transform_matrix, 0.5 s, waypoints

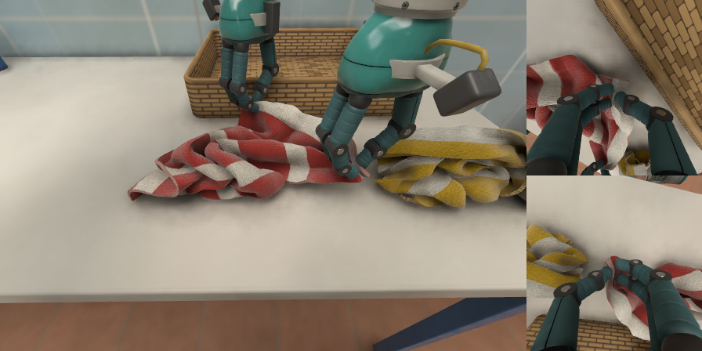R 392 -110 64, 1 -1 -100, -25 97 -1, 2, tips 0 -10 143, 12 9 145, -12 8 144. L 535 17 68, 1 1 -100, 74 -67 0, 0, tips 0 8 143, 12 -8 145, -12 -9 145. Base. Head 0 45. Camera 189 0 240, 71 0 -71, 0 -100 0
right matrix: -0.969 -0.246 0.013 0.392 -0.246 0.969 -0.009 -0.110 -0.010 -0.012 -1.000 0.064; gripper: 0.002; thumb: 0.000 -0.010 0.143; index: 0.012 0.009 0.145; middle: -0.012 0.008 0.144
left matrix: 0.668 0.744 0.007 0.535 0.744 -0.668 0.010 0.017 0.012 -0.002 -1.000 0.068; gripper: 0.000; thumb: 0.000 0.008 0.143; index: 0.012 -0.008 0.145; middle: -0.012 -0.009 0.145
base: 0.000 0.000 0.000
head: 0.000 0.784

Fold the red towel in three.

right matrix: -0.873 -0.480 0.081 0.395 -0.484 0.875 -0.024 -0.109 -0.059 -0.061 -0.996 0.127; gripper: 0.000; thumb: 0.000 0.011 0.132; index: 0.012 -0.007 0.138; middle: -0.012 -0.006 0.137
left matrix: 0.586 0.808 0.066 0.524 0.809 -0.588 0.008 0.039 0.045 0.049 -0.998 0.132; thumb: 0.000 -0.012 0.131; index: 0.012 0.008 0.137; middle: -0.012 0.007 0.138
head: 0.001 0.782
